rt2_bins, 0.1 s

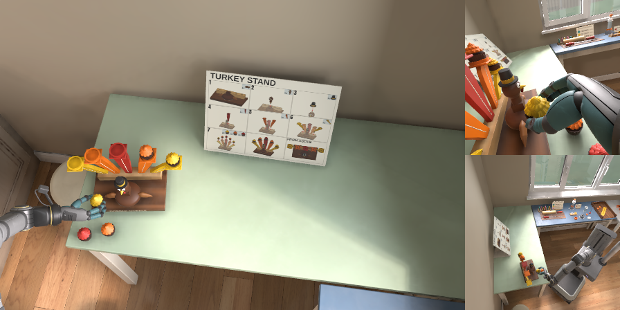R 459 -300 112, 41 -72 -56, -87 -50 1, 34, tips 13 16 105, 17 62 105, 3 63 106. Base. Camera -199 -453 1474, 39 -19 -90, -48 -88 -2

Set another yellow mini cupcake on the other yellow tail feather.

0 142 136 136 128 129 133 156 128 128 128 128 128 128 128 127 128 128 128 128
